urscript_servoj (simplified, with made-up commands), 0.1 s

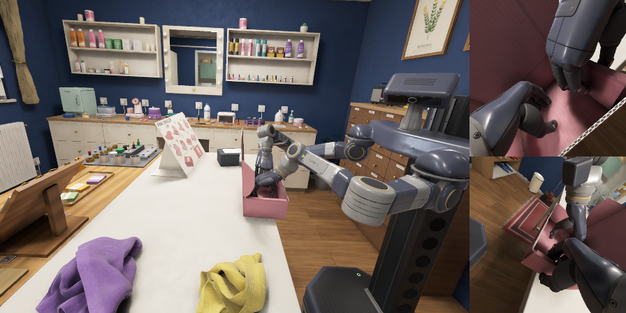R joints 33 77 -58 77 96 -91 -44, 515 -103 837, 0 0 -100, 7 100 0, 26, tips 15 29 124, 21 70 125, 4 70 125, -12 69 121, -28 64 110. L joints 22 96 -86 92 64 -74 61, 541 9 818, 0 -1 -100, -97 22 0, 36, tips 14 -22 125, 21 -73 126, 3 -72 125, -12 -73 122, -27 -75 109. Torso joints 360. Base. Camera 667 796 1251, 0 -95 -32, -100 -1 5
right: servoj([0.5811, 1.3375, -1.0097, 1.3444, 1.6678, -1.5928, -0.7744])
right: rq_move(187)
right: set_thumb([0.015, 0.029, 0.124])
right: set_index([0.021, 0.070, 0.125])
right: set_middle([0.004, 0.070, 0.125])
right: set_ring([-0.012, 0.069, 0.121])
right: set_little([-0.028, 0.064, 0.110])
left: servoj([0.3794, 1.6672, -1.5057, 1.5973, 1.1183, -1.2848, 1.0645])
left: rq_move(160)
left: set_thumb([0.014, -0.022, 0.125])
left: set_index([0.021, -0.073, 0.126])
left: set_middle([0.003, -0.072, 0.125])
left: set_ring([-0.012, -0.073, 0.122])
left: set_little([-0.027, -0.075, 0.109])
set_torso([0.360])
set_base([0.000, 0.000, 0.0000])

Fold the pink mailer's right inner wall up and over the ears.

right: servoj([0.5804, 1.3451, -1.0044, 1.3376, 1.6710, -1.6012, -0.7682])
right: rq_move(197)
right: set_thumb([0.015, 0.032, 0.124])
right: set_middle([0.005, 0.069, 0.125])
right: set_ring([-0.012, 0.068, 0.121])
right: set_little([-0.028, 0.064, 0.109])
left: servoj([0.3790, 1.6573, -1.5208, 1.5968, 1.1126, -1.2832, 1.0647])
left: rq_move(158)
left: set_thumb([0.014, -0.021, 0.125])
left: set_index([0.021, -0.074, 0.126])
set_base([0.000, 0.000, 0.0001])
